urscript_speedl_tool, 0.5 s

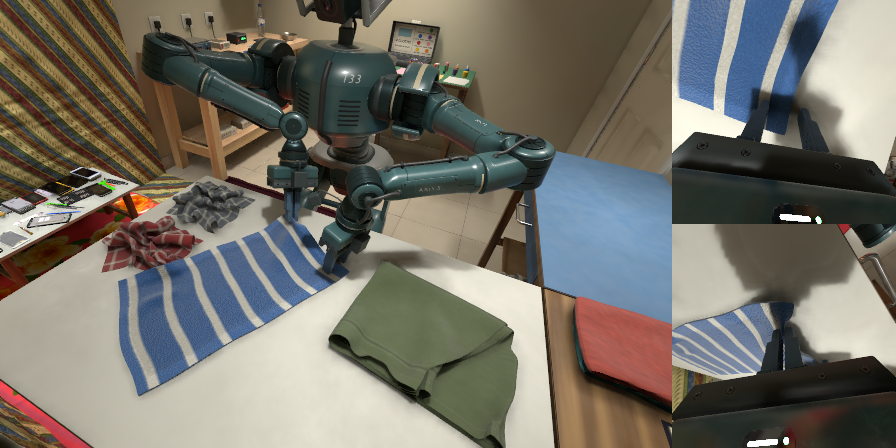R -74 471 611, 0 92 -39, 87 19 46, 5. L 35 500 492, -18 98 7, 65 7 75, 41. Base. Camera 1275, 4 62 78, 100 -7 0

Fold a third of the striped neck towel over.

speedl(in_tool([0.000, 0.000, 0.000, 0.00, 0.00, 0.00]), a=5) # right
rq_move(244) # right
speedl(in_tool([0.000, -0.008, 0.003, 0.03, 0.00, 0.00]), a=5) # left
rq_move(180) # left
set_base([0.000, 0.000, 0.000])
